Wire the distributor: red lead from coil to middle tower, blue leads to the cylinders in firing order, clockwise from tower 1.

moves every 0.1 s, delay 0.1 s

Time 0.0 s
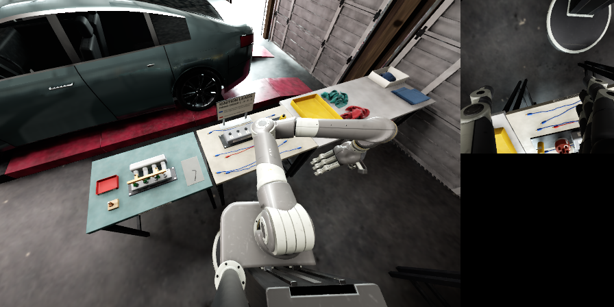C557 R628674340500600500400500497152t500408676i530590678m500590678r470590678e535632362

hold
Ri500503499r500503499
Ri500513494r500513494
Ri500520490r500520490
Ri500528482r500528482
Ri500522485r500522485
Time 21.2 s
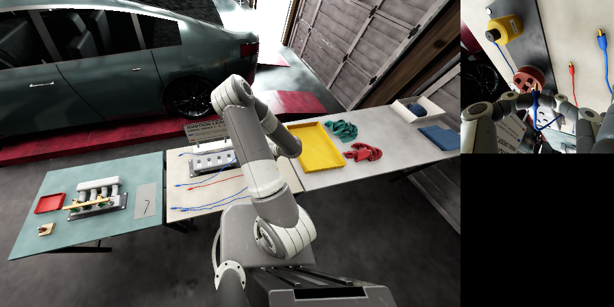C557 R539703379455581538481533407005t500482657i530626656m500511660r470624657e505573345

R475490522503504526500
R476494521501504527500
R478499521500503527500
R480503520499503527500e539528520
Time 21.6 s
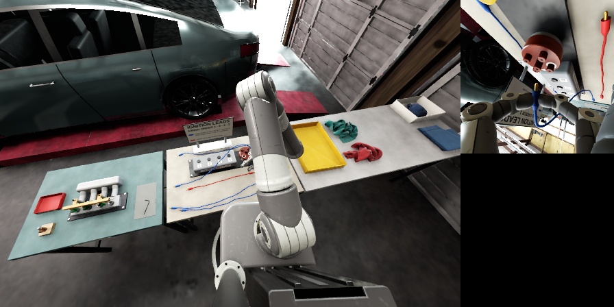C557 R528699388431558543463524410005t500482657i530626656m500511660r470624657e522576352

R481505519498503526500
R481505517497503524500
R485504514497502520500
R489503511497501516500
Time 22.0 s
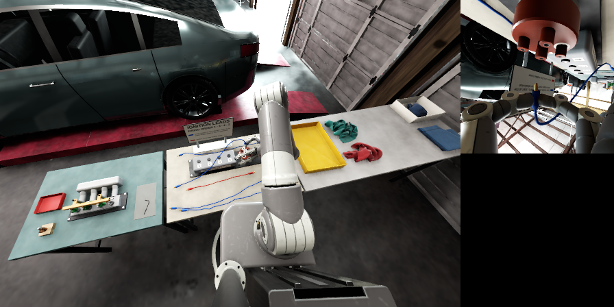C557 R520700396417533545454506411005t500482657i530626656m500511660r470624657e535588358

R493502506498500509500
hold
hold
hold
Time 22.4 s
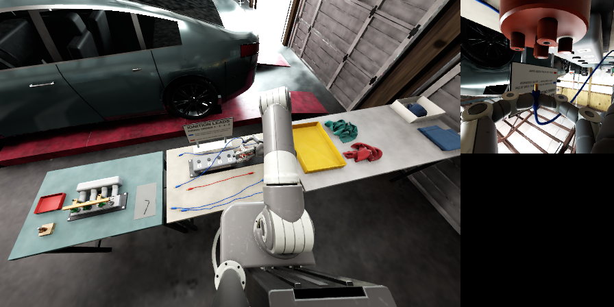C557 R518701397415527544454501411005t500482657i530626656m500511660r470624657e538592359

R500507500500500501500
R500514500500500502500
R500519499501500503500
R500521499
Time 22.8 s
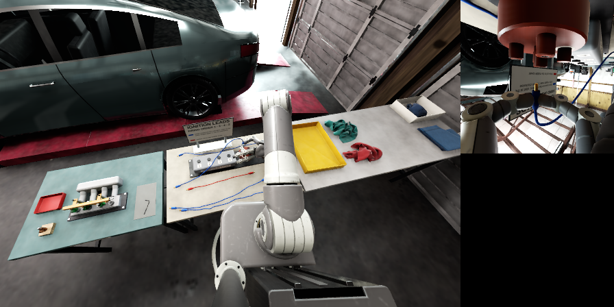C557 R518706397414525545454500411005t500482657i530626656m500511660r470624657e541597360

R500518499501500502500
R499513499
R500508500
R500506500
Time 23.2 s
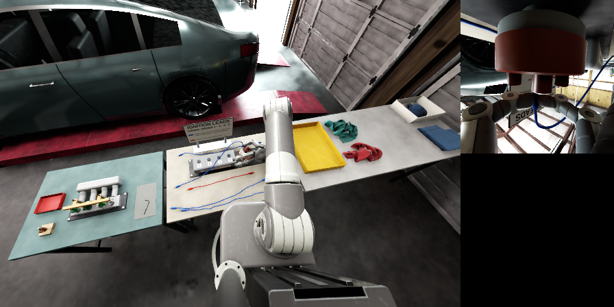C557 R518712397413523545454500411005t500482657i530626656m500511660r470624657e543604361

R500504500
R500503500
hold
hold
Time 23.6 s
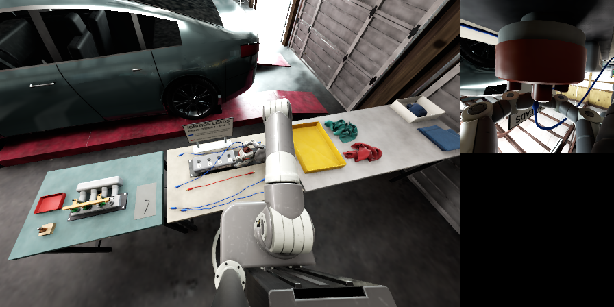C557 R518713397413523545454500411005t500482657i530626656m500511660r470624657e543605361

R500504500
R500507500
R500508500
R500508500
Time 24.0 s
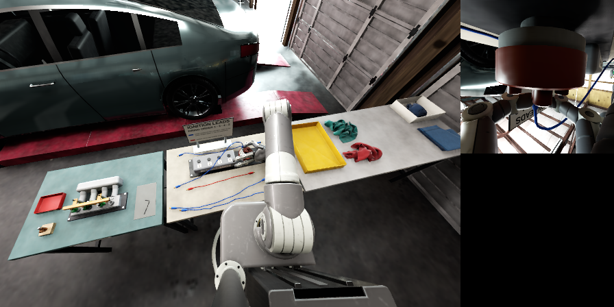C557 R518714398413522545454500411005t500483656i530626656m500511660r470624657e543606362

R499510500
R499512500e498510501
R499511500e498509501
R500509499e499508501
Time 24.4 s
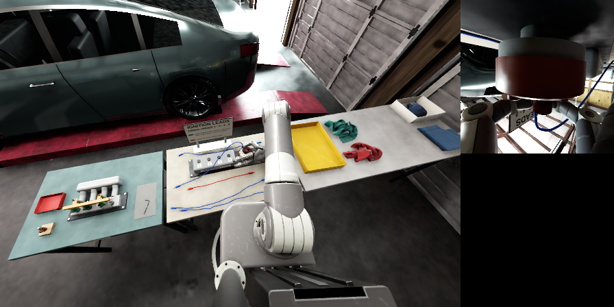C557 R518715398414522545454500411005t500483656i530626656m500511659r470624657e543608362

R502509499
R502509498
R502509498
hold
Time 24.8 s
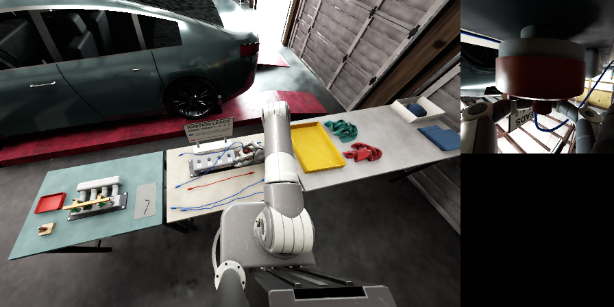C557 R518715398414522545454500411005t500483656i530626656m500511659r470624657e543608362

R501509499
R500509499
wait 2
R500505500
R500502500
R500501500
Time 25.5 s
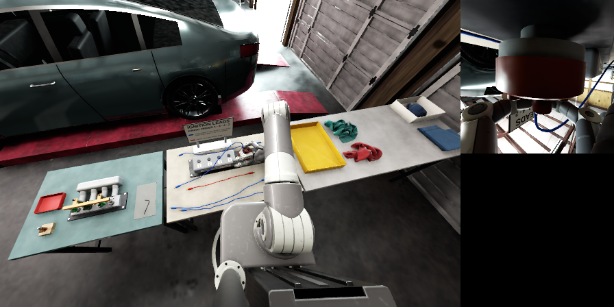C557 R518715398414523545454500411005t500483656i530626656m500511659r470624657e542607362

R500500500
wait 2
Rt500507496m500488493
Rt500500499m500499500r500501500
Rt500498500m500501500
Rt500497500m500502500
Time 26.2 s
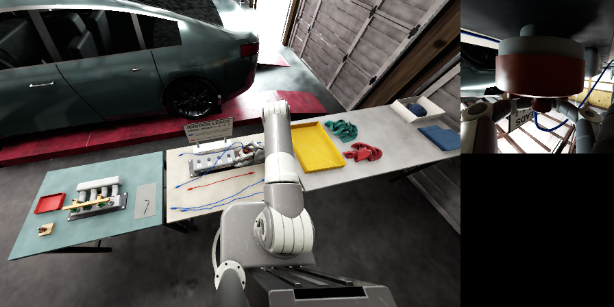C557 R518715397414523545454500411008t500482656i530626656m500512660r470625657e543607362

R499501501t500496500m500503500
Rt500492502m500510500
Rt500493501i500499501m500512500
Rt500496501m500509500
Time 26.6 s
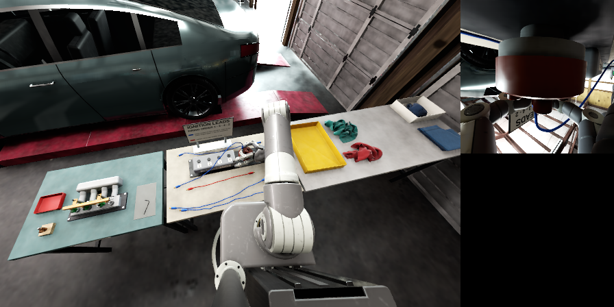C557 R518715397414523545454500411022t500475657i530626656m500520660r470625657e543607362

Rm500503500
R502500499
R506496497
R511491494
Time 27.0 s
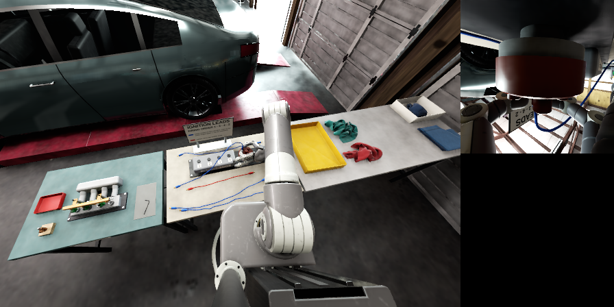C557 R519715397414523545454500411026t500474658i530625657m500524660r470625657e544607361

R520488490
R529487485
R533489482501499497500
R530491480502498493500
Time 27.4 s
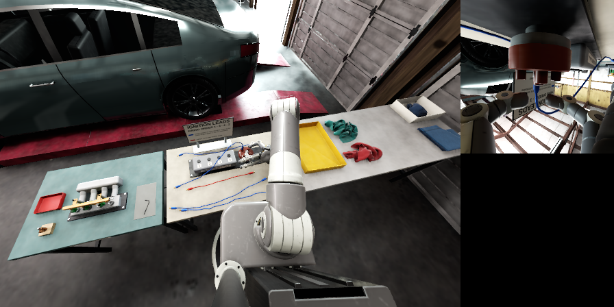C557 R530710391414524545454501411026t500474658i530625657m500524660r470625657e552601360

R521492480503497487500
R514494480503496481500
R509495481503495477500e463469496
R507495481502495475500e452470494
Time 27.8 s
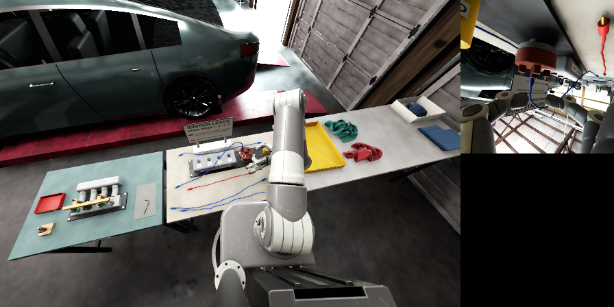C557 R538707382421544542461517409026t500474658i530625657m500524660r470625657e546590358

R506495481500494474500
R505496481499493474500
R505496482498493475500
R505496483497492476500
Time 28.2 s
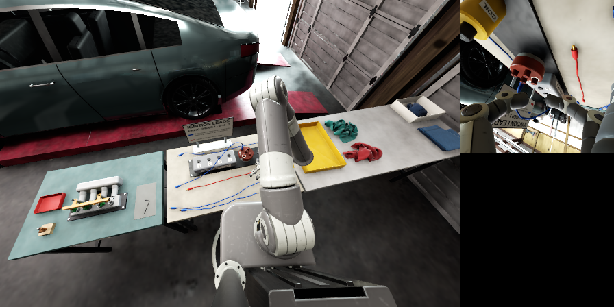C557 R541706373439571535479528406026t500474658i530625657m500524660r470625657e523578352

R503497485497492477500
R501500487496492478500
R498502489496493479500
R495505492495492480500e440506474
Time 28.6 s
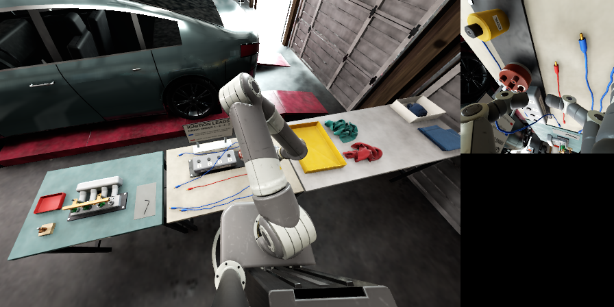C557 R543706367462589525500527404026t500474658i530625657m500524660r470625657e500573343

R492508494495492481500e440513473
R489509495495491481500
R488511496494490480500
R487513496493489480500
